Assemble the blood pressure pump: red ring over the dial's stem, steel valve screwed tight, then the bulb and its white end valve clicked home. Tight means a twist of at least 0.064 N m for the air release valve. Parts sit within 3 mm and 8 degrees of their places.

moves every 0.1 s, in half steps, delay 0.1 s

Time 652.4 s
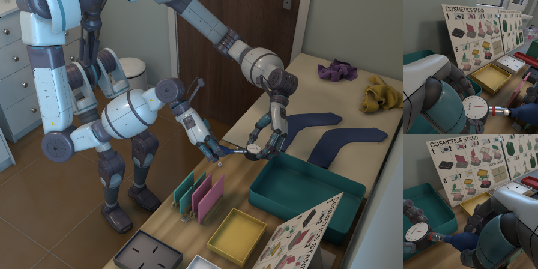C541 R510730491555583507513500401030t521533653i534585655m509583654e373738508 L544732495442576471458503591047t523477653i530407655m506411654e527711641

R514500502503500501500
R519500503e523496498
R521500502503502501500e523496496
R521502504504502500500t505531489i498483495m500487495
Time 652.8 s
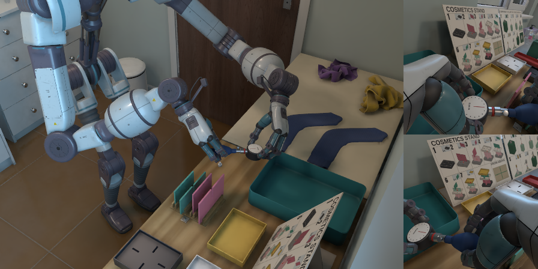C541 R512730491554583508513501401030t520533653i534585655m509583654e375738508 L545732495442576471458503591047t521476653i530407655m505411654e528711641

R521502504t506534488i498482495m500485495
R517502503t508536487i497481494m500484494
Rt507536487i497482495 Lt505463489i500527493m501513496
R503500501502498499500
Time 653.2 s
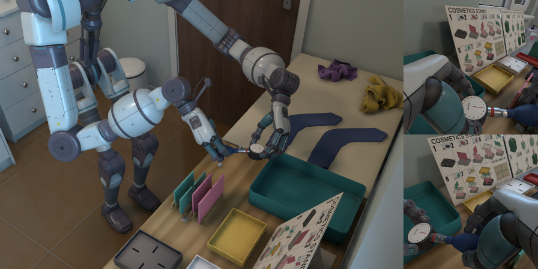C541 R515730491554584509512503401029t518533653i534583654m509583654e379738509 L546731495442576470457503590047t519476653i529407655m505410654e528711641

R496500500
R490500498502500499500
R488500499503500501500
R487498499
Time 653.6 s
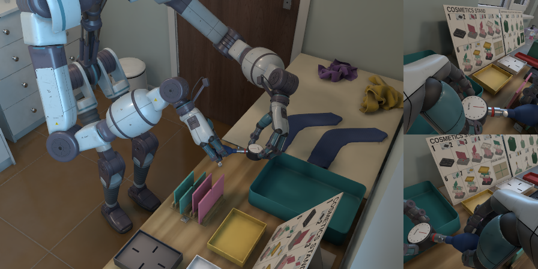C541 R513730491554583510512504401030t519533653i534584654m509583654e377738509 L544732495442576470458503591047t520476653i530407655m505411654e528711641

R486498498503500501500
R488500499
R493500499502500499500
Rt504535487
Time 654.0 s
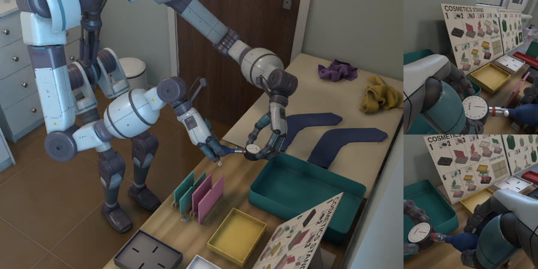C541 R511730491554583511512506401030t520533653i534584655m509583654e376738509 L543732495441575471459502591047t522477653i530407655m506411654e527711641

hold
R497498497t502526492i498486496m499488496
Rt501509498i499495499m500496499 Lt501462489m501511497
Rt500499500i500501500m500501500
hold
Ri500501500
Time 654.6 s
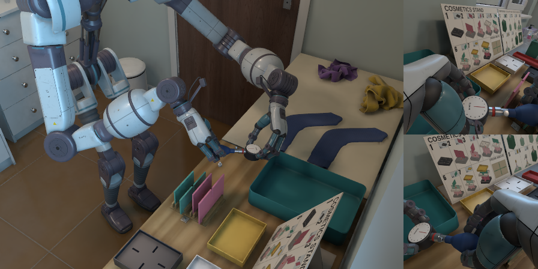C541 R511730491555583512512506401032t520532653i534585655m509583654e375738509 L543732495441575471459503591047t521477653i530407655m506411654e527711641

Rt500500499i500501500m500501500
Rt500498500i500503500m500503500
Rt500493500i500506500m500507500
Rt501489500i499509500m500510500
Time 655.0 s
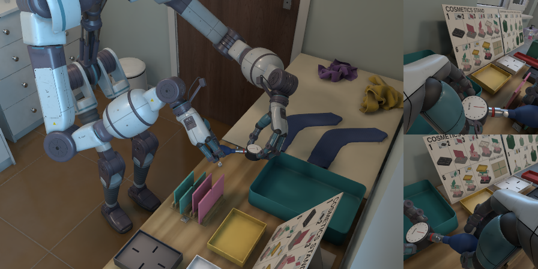C541 R510730491554583512512506401037t520529653i534588655m509586654e375738509 L544732495442576471458503591047t520476653i530407655m506411654e527711641

Rt501489500i499508500m500510500
Rt501494501m500506501
Rt500499501i500501500
Rt500501500
hold
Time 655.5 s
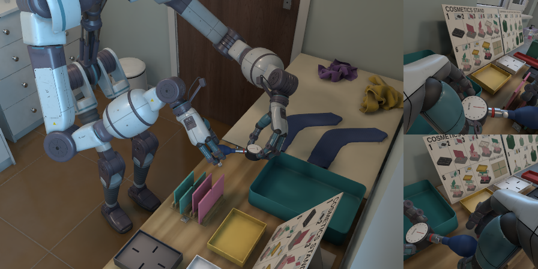C541 R510730491554583512512506401057t521519654i533596655m509597655e375738509 L544732495441576471458503591047t519476653i530407655m506410654e527711641

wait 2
R494498501
R463482497497506497500
R429468497490512493500e442502502
R414486513482518489500e414508523
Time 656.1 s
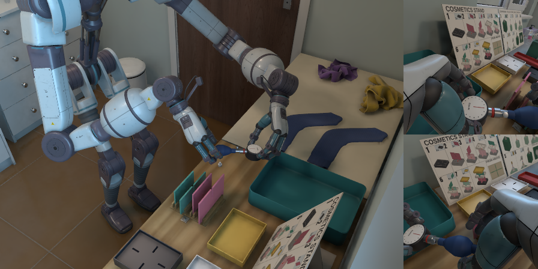C541 R506727490556583509509504401056t521520653i534596655m509597655e373738509 L544732495441576471458503591047t519476653i530407655m506410654e527711641

R418516533478524486500e404514554 L496496502501500497500
R440550551476528485500e414520583 L483486506503500477500
R459570560475530483500e431518595 L468474512504500456500
R469584567475530483500e443516598 L458470514506500445500
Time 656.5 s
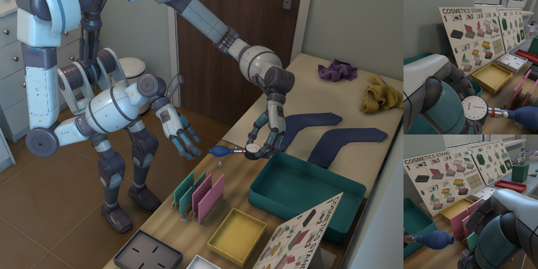C541 R491732496564576486492489401056t521520653i534596655m509597655e355741518 L542730496450582472459506591047t519476653i530407655m506410654e528710642

R471584568475528483500e457512594 L454470514506500445500
R471586566475528483500e470508588 L455472512506500445500
R472586565475528483500e482508583 L455474512506500445500
R473586567475528483500e497506576 L455476512506500445500
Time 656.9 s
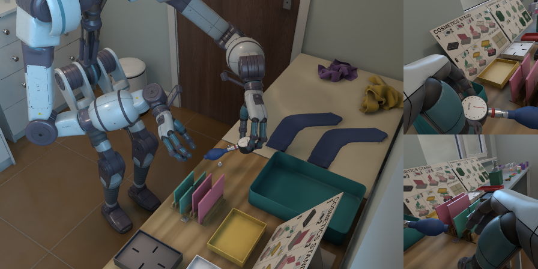C541 R485749509567563461470474408056t521520653i534596655m509597655e345743538 L535725499487596475463518591047t519476653i531407655m506410654e529708647

R475586566475528483500e512506571 L456476513506500445500
R475586566475528483500e525506570 L456476513508500444500
R475586566475528483500e537506567 L455480512508500444500
R474586564476528485500e549506566 L457482511508500444500
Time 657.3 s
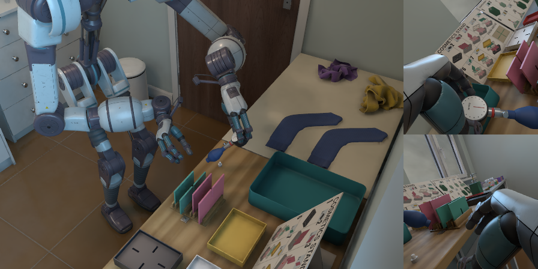C541 R479766522564545438450464422056t521520653i534596655m509597655e347745552 L527720502526594479472528592047t519476653i531407655m506410654e527711646

R477580561478526486500e556504560 L457482511508500444500t505462489
R487550539487518491500 L455484512507500442500
R495518513 L456486513507500442500
L456490513508498444500
